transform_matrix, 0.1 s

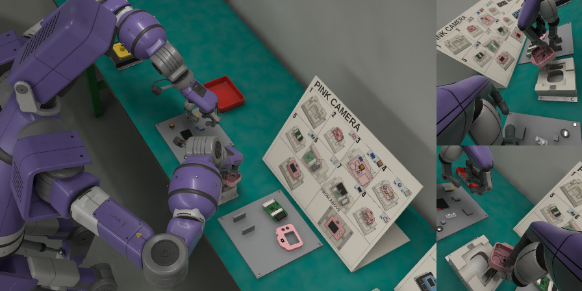R 474 -213 96, -10 0 -100, 93 35 -9, 0, tips 15 40 124, 16 53 126, 6 45 63, -10 43 56. L 514 -22 94, 0 0 -100, -67 74 0, 9, tips 18 -30 106, 18 -64 108, 6 -43 74, -10 -40 66. Base. Camera -6 -1117 1437, 30 57 -76, 89 -46 0
right matrix: -0.350 0.932 -0.096 0.474 0.936 0.352 0.002 -0.213 0.036 -0.090 -0.995 0.096; gripper: 0.000; thumb: 0.015 0.040 0.124; index: 0.016 0.053 0.126; middle: 0.006 0.045 0.063; ring: -0.010 0.043 0.056
left matrix: -0.738 -0.675 -0.003 0.514 -0.675 0.738 0.000 -0.022 0.002 0.003 -1.000 0.094; gripper: 0.009; thumb: 0.018 -0.030 0.106; index: 0.018 -0.064 0.108; middle: 0.006 -0.043 0.074; ring: -0.010 -0.040 0.066
base: 0.000 0.000 0.000

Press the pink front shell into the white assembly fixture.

right matrix: -0.244 0.968 -0.051 0.467 0.969 0.246 0.037 -0.202 0.048 -0.040 -0.998 0.093; thumb: 0.016 0.050 0.121; index: 0.018 0.044 0.123
left matrix: -0.738 -0.675 -0.003 0.514 -0.675 0.738 0.001 -0.022 0.002 0.003 -1.000 0.094; thumb: 0.017 -0.029 0.106; index: 0.018 -0.065 0.108
